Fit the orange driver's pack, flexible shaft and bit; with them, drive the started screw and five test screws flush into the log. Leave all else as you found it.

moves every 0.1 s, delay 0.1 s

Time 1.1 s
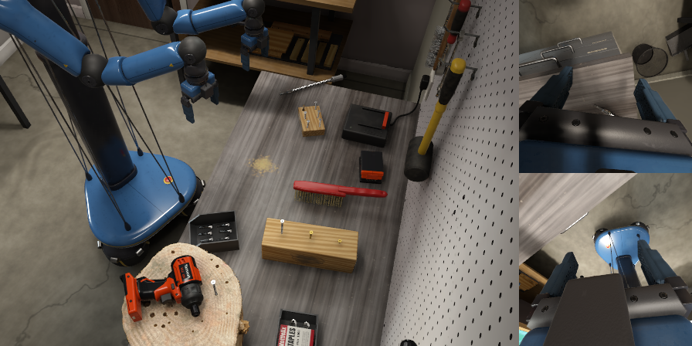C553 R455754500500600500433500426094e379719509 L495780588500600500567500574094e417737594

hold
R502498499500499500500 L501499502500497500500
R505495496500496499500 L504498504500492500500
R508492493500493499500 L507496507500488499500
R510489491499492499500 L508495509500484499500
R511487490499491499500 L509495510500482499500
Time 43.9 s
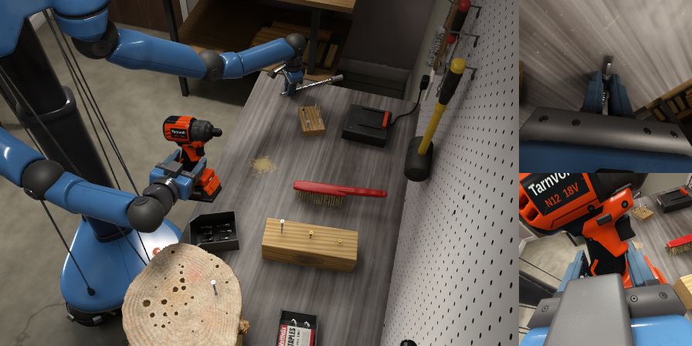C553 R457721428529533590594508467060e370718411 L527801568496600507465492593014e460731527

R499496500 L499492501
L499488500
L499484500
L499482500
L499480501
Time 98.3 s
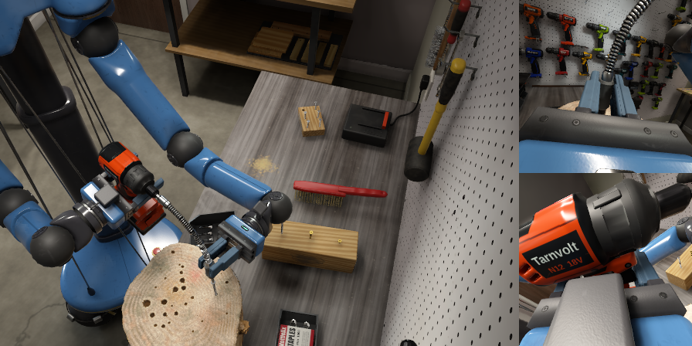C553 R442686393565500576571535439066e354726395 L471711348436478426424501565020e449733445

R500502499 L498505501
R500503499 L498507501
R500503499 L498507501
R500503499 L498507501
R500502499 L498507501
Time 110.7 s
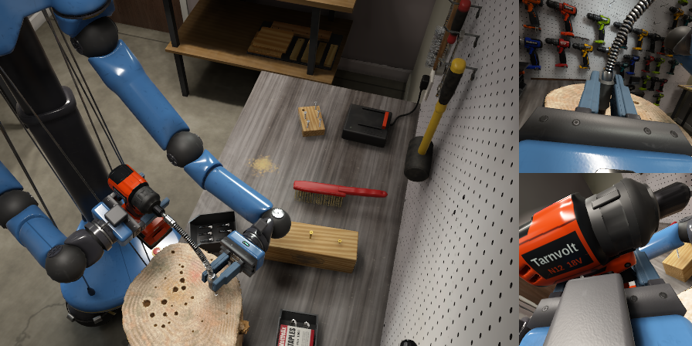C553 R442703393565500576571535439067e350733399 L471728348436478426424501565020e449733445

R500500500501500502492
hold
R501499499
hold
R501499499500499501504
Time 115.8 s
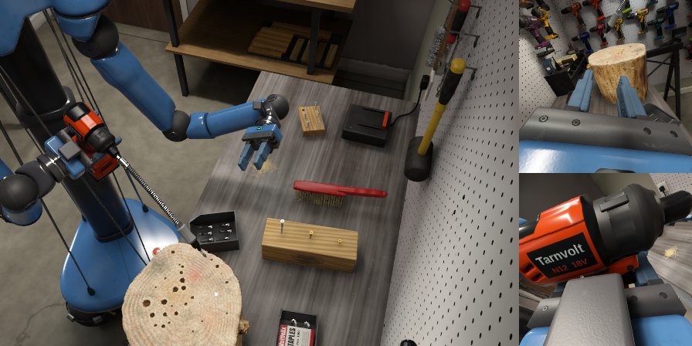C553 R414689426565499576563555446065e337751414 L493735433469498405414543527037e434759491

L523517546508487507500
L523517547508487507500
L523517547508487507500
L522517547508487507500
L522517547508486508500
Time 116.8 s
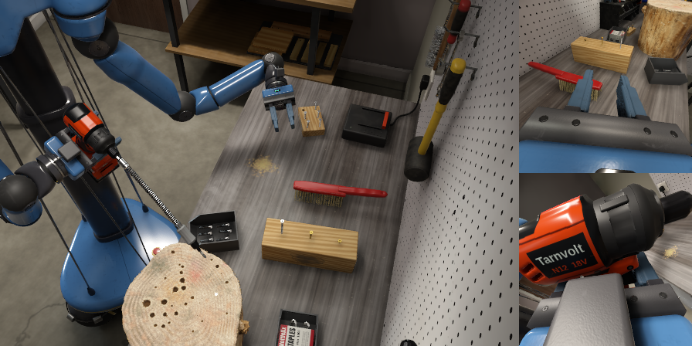C553 R414689426565499576563555446065e337751414 L519755484516526405402514487037e437755509

L520517549508486507500
L520517550509485508500
L519516550509485508500
L519517551509485507500
L519517551509485507500
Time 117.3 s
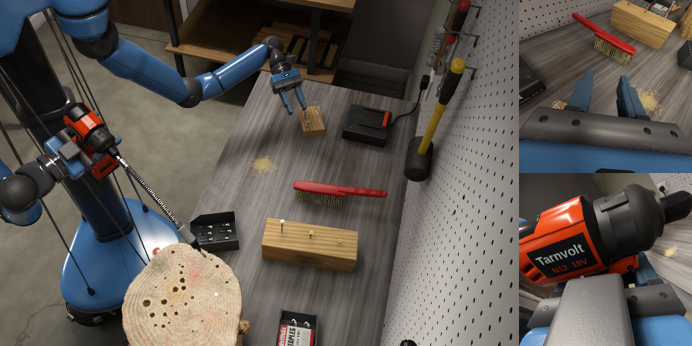C553 R414689426565499576563555446065e337751414 L531765511535544418407503462037e442750519

L518517551509485508500
L518516550509485508483
L517517548509486507500
L515520542508487506500
L512523523505492503500
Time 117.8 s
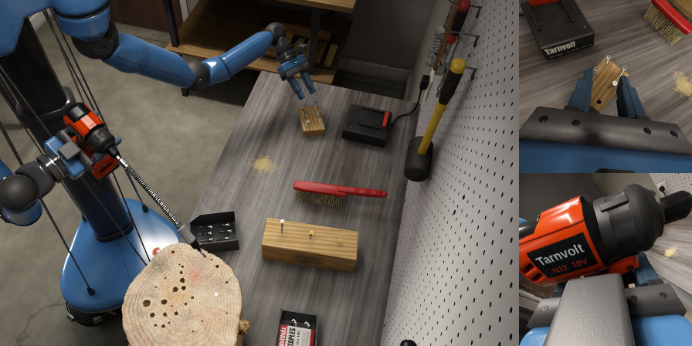C553 R414689426565499576563555446065e337751414 L541775538548562438421499439034e448741529

L508524504503497501500
L504515497
L501505498
hold
hold
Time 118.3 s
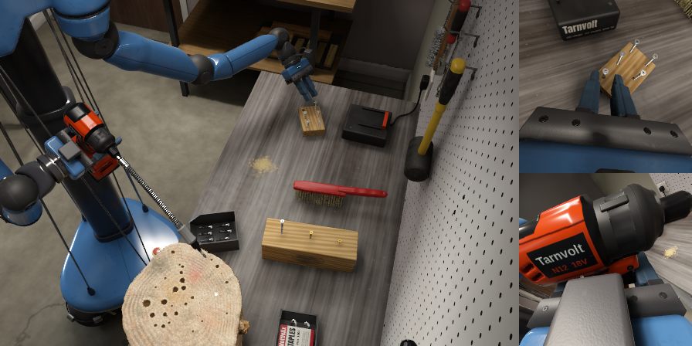C553 R414689426565499576563555446065e337751414 L545784543550567445426500433020e451738530

L500502500
L501505499
L503507497
L503508496
L503509497500499500500
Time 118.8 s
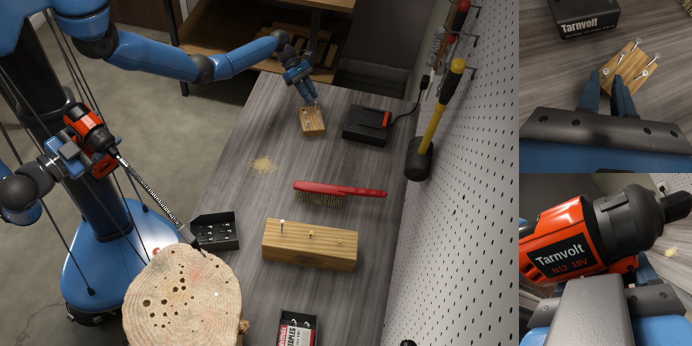C553 R414689426565499576563555446065e337751414 L546786542550567445426500433020e451737530

L503509497
L502507497
L501505498
hold
hold
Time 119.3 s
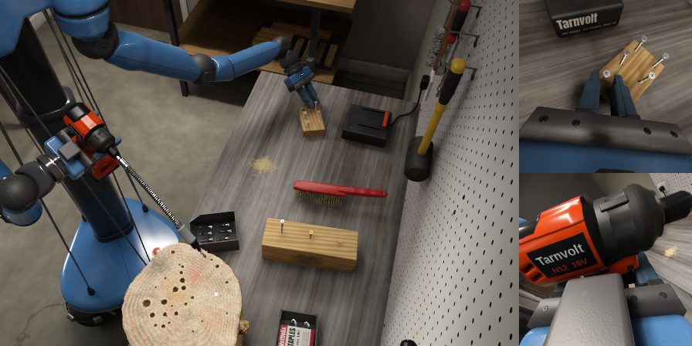C553 R414689426565499576563555446065e337751414 L548791541550567445426500433020e453737529

L500499501500500500479
hold
hold
hold
hold
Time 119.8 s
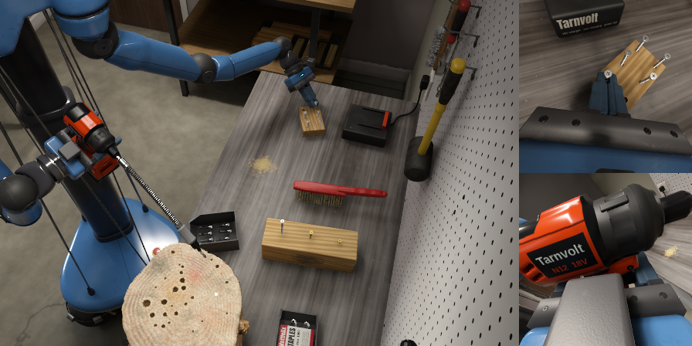C553 R414689426565499576563555446065e337751414 L548791541550567445426500433004e453736530

hold
hold
L499495500
L499490501
L499486501
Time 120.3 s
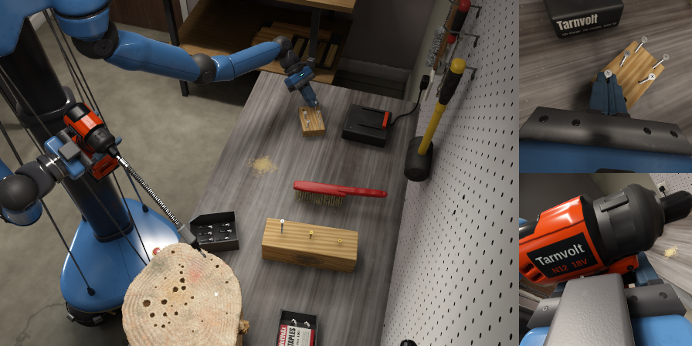C553 R414689426565499576563555446065e337751414 L548790540550567445426500433003e453737529

L499485501
L499486501
L499489501
L499494500
L499498500
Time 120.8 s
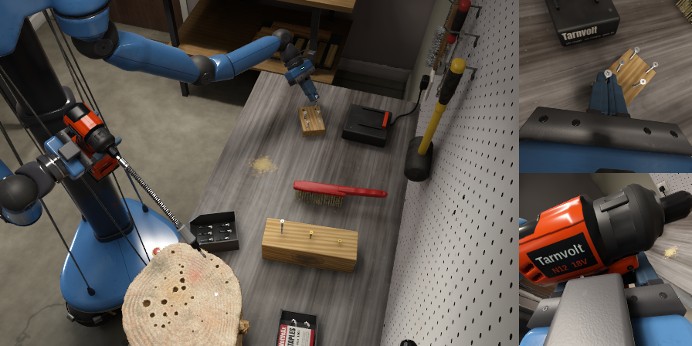C553 R414689426565499576563555446065e337751414 L548783541550567445426500433004e452738529

hold
hold
L501495488499503500500
L504492473499506500500
L505490460499508501500
L505489453499510501500
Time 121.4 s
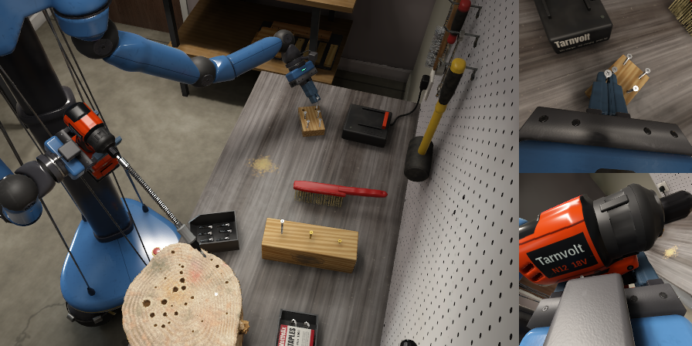C553 R414689426565499576563555446065e337751414 L549782535547567442423499436004e453738527

L504488449499511501500
L503488448498511501500
L502489449498510501500
L500489450499510501500
L499488450499510501500
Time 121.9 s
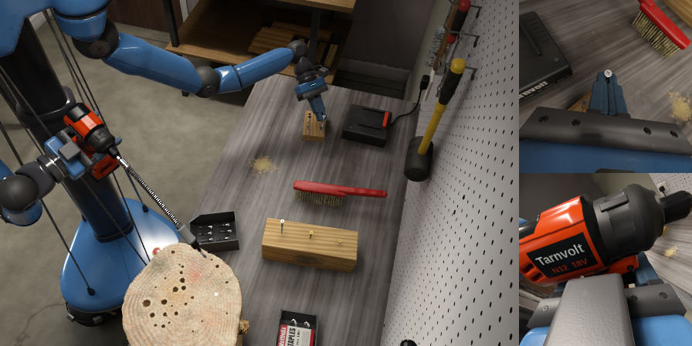C553 R414689426565499576563555446065e337751414 L551776507534566433412496452004e457739516

L497487449499510500500
L496486450499510500500
L494487450499510501500
L493486451500509500500
L492485451500509500500
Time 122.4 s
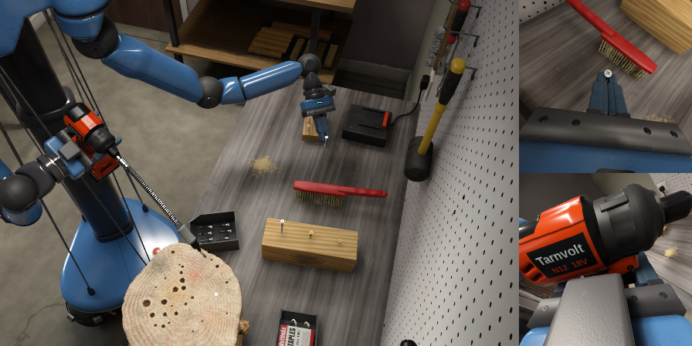C553 R414689426565499576563555446065e337751414 L549770479520566428405495469004e460740505

L490485451499510500500
L488484452499510500500
L486484453500509500500
L485483453500509499500
L484482454499509499500
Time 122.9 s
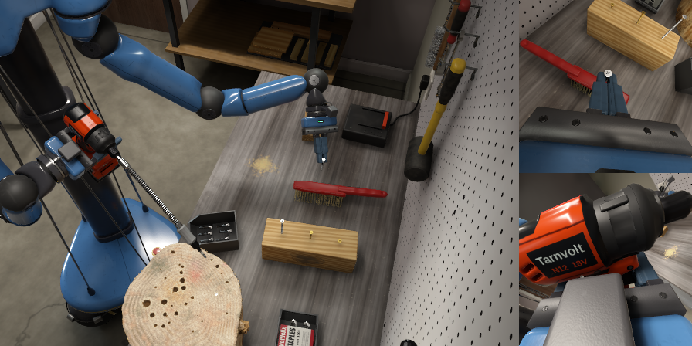C553 R414689426565499576563555446065e337751414 L544762452507566425401495486004e461740494

L482482454499509500500
L481482455500509499500
L479481456500508499500
L477480457499508499500
L476480458499509499500
